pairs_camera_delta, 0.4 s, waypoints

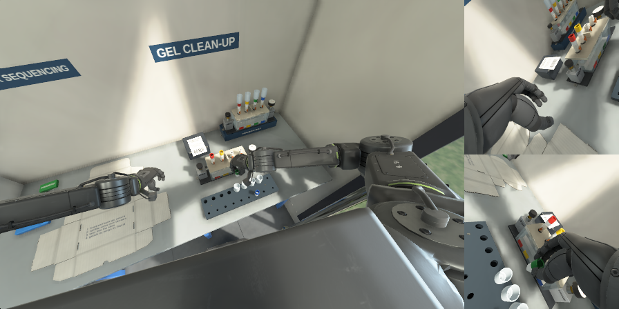R 23 73 664, 0 56 83, -74 -55 38, 12, tips 13 26 104, 21 50 105, 6 51 105, -8 34 48, -18 34 44. L -277 111 587, 0 55 83, -6 83 -55, 28, tips 13 -19 105, 20 -60 106, 5 -60 105, -8 -34 55, -18 -33 50. Base. Head -14 56. Camera 1533, 0 -56 -83

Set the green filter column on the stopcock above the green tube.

R: position x=-20 y=-97 z=+13 rotation rx=+0.2 ry=+2.9 rz=+5.1 grip=-12 thumb thumb_x=+1 thumb_y=+9 thumb_z=-3 index index_x=-1 index_y=-5 index_z=-2 middle middle_x=+0 middle_y=-4 middle_z=-1 ring ring_x=+0 ring_y=+0 ring_z=+0 little little_x=+0 little_y=+1 little_z=-1 | L: position x=+0 y=+0 z=+0 grip=+1 thumb thumb_x=+0 thumb_y=+0 thumb_z=+0 index index_x=+0 index_y=-1 index_z=+0 middle middle_x=+0 middle_y=+0 middle_z=+0 ring ring_x=+0 ring_y=+0 ring_z=+0 little little_x=+0 little_y=+0 little_z=+0 | base forward=+0 left=+0 turn_left=+0.0
